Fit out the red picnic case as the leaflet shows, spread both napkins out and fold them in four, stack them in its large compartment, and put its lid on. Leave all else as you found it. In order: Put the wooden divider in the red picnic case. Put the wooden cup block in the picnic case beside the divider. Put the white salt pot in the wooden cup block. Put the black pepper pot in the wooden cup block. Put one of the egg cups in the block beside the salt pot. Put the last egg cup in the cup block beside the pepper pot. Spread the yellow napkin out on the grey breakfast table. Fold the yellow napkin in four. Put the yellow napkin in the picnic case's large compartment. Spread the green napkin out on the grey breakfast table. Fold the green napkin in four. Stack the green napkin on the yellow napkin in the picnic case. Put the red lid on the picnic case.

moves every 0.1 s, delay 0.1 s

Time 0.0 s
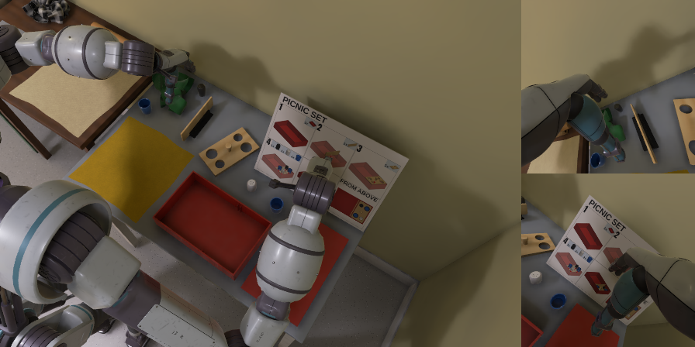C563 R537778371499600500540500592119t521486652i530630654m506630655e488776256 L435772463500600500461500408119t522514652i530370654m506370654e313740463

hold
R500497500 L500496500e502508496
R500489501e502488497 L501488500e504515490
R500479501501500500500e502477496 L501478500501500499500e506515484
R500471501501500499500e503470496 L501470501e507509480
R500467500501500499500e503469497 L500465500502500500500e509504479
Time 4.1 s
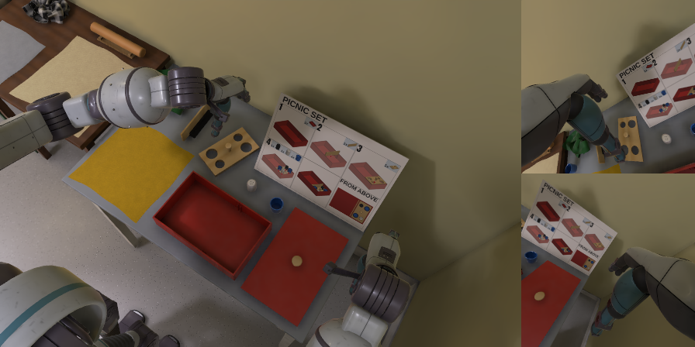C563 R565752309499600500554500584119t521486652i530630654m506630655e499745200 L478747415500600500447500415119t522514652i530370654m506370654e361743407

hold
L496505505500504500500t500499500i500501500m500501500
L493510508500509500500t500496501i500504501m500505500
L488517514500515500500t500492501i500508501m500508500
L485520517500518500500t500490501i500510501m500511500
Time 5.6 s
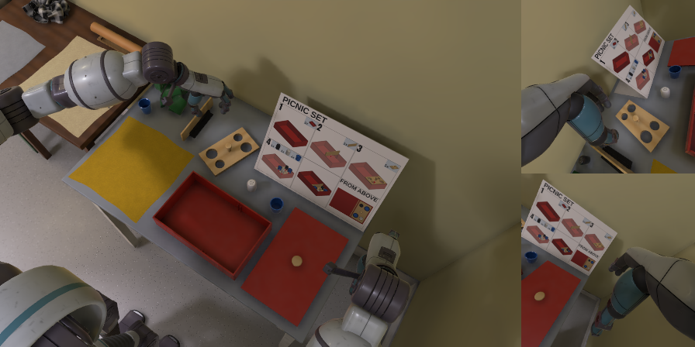C563 R565752310499600500554500584119t521486652i530630654m506630655e499745200 L460773437500600501402500481048t521477653i530409655m506409655e326744412

L484523520499520500500t500491500i500511500m500511500
L484523519499520500500t500490500i500506500m500505500
L484522520500520500500t500491500i500505500m500505500
L484522520500520500500t501495498i500506498m500503499
L485522520500520500500t500501500i500502500m500501500
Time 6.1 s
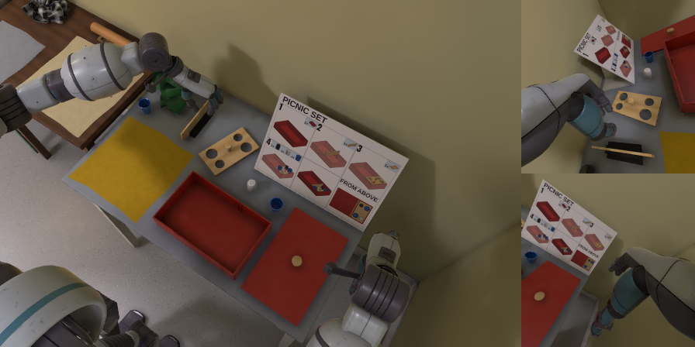C563 R565752310499600500554500584119t521486652i530630654m506630655e499745200 L452784447500600500401500515024t521464653i530421655m506420654e323742413

L485523520500520500500t500499500m500501500
L485523519500520500500t500494499i500503499m500502499
L485522519500519500500t500500501i500499500m500501500
L488518515500516501500t500501500i500501500
L491513511500512501500t500502501i500498501
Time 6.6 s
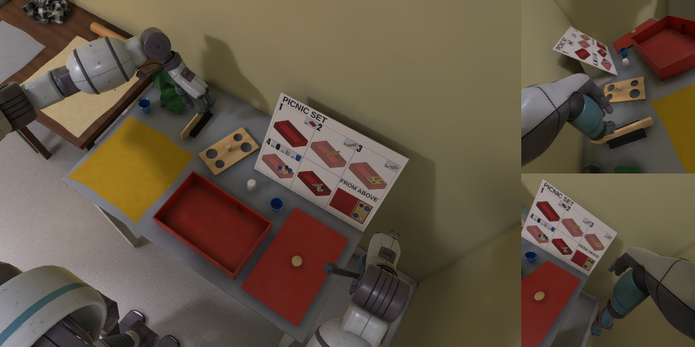C563 R565752310499600500554500584119t521486652i530630654m506630655e499745200 L444795456501600500411501547022t521464653i530422654m506421654e328742414

L495506506i500499500
hold
L500500500
hold
hold
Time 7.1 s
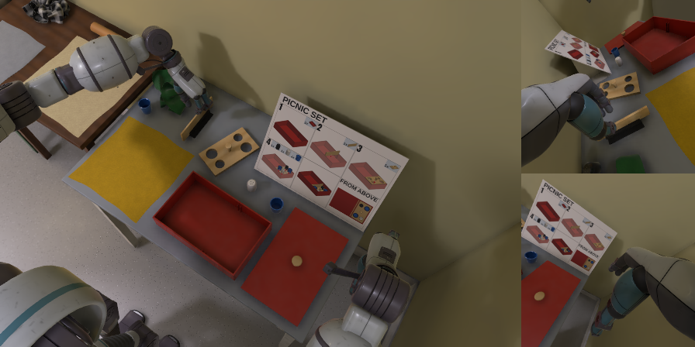C563 R565752309499600500554500584119t521486652i530630654m506630655e499745200 L443797458500600500414500551022t521463653i530421654m506421654e330741414

L499511499
L498523499
L498533498
L500531500e504508495
L500526501
